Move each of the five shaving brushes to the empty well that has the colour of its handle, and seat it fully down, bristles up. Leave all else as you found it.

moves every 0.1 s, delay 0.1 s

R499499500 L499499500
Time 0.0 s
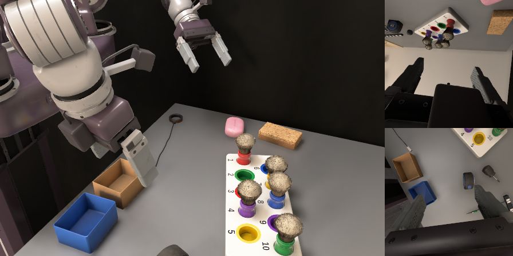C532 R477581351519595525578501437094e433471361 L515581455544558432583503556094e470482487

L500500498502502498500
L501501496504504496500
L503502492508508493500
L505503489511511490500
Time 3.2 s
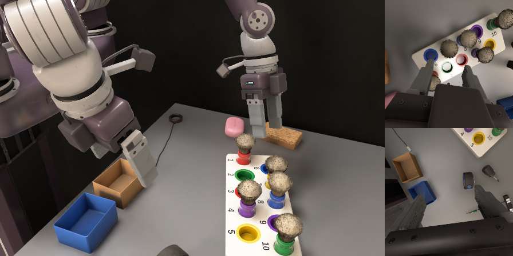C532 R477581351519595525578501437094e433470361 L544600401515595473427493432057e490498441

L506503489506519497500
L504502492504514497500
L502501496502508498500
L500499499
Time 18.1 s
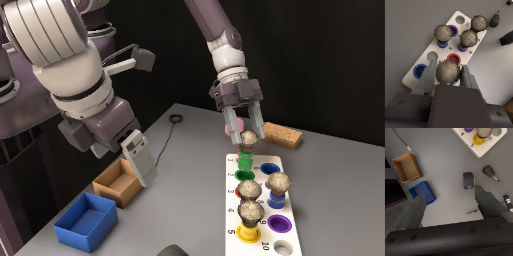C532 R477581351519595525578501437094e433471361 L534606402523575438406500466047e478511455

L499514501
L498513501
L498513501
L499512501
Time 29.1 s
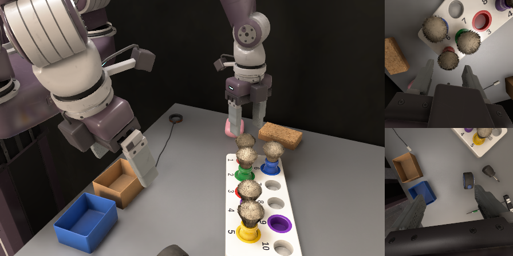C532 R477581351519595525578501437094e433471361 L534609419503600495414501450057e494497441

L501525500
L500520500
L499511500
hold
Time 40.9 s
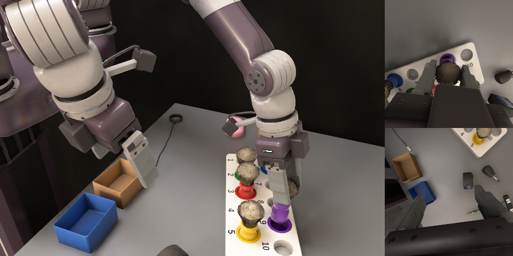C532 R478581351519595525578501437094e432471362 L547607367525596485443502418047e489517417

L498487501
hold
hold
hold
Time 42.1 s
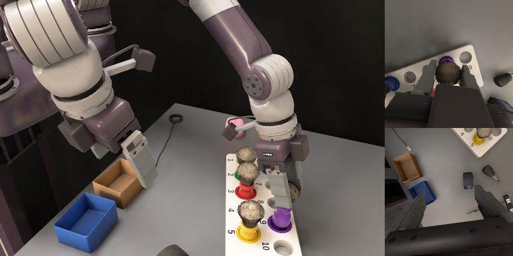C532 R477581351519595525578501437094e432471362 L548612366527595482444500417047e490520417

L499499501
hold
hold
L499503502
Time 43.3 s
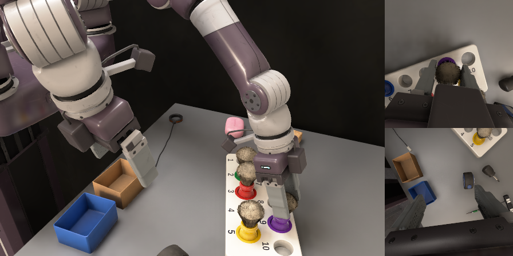C532 R477581351519595525578501437094e432471362 L548618366527595482444500417047e491525416

hold
L499502502500500500510
hold
hold
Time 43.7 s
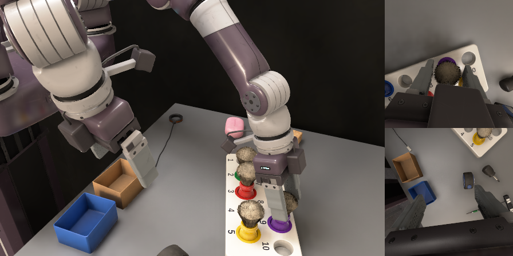C532 R477581351519595525578501437094e433471361 L548619366527595482444500417057e491526416

hold
L497494502
L496487503
L494477505
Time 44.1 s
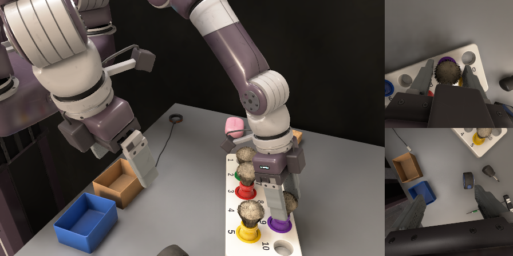C532 R477581351519595525578501437094e432471362 L547618366527595482444500417057e491525416

L491466507
L489458508500500500537
L490455507
L492461506
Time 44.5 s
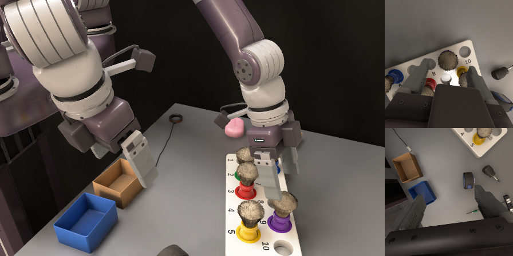C532 R477581351519595526578501437094e432471361 L544601369528594481444500417094e487508419

L494471505
L496482503
L498492502
hold
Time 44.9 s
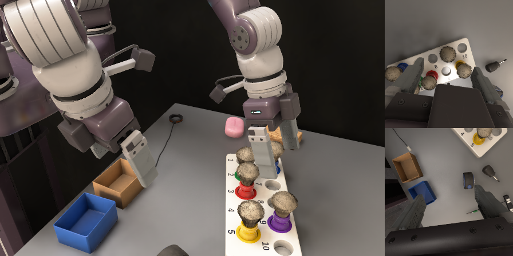C532 R477581351519595526578501437094e433471361 L542593370527594482444500417094e485502421

hold
hold
hold
hold
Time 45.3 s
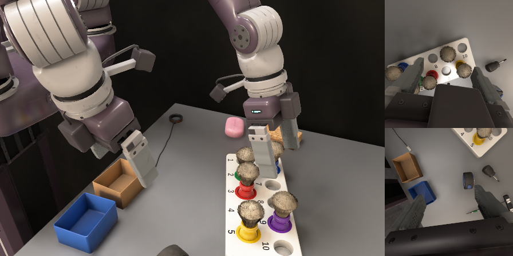C532 R477581351519595525578501437094e433471362 L542593370527595482444500417094e485501421

hold
hold
hold
hold
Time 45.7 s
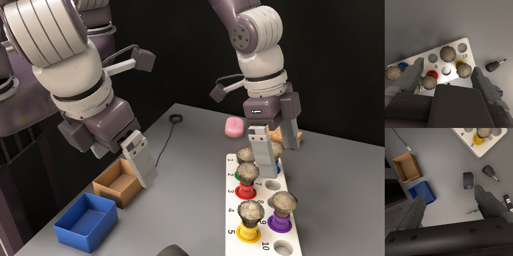C532 R477581351519595525578501437094e433471362 L542593370527595482444500417094e485501421

done
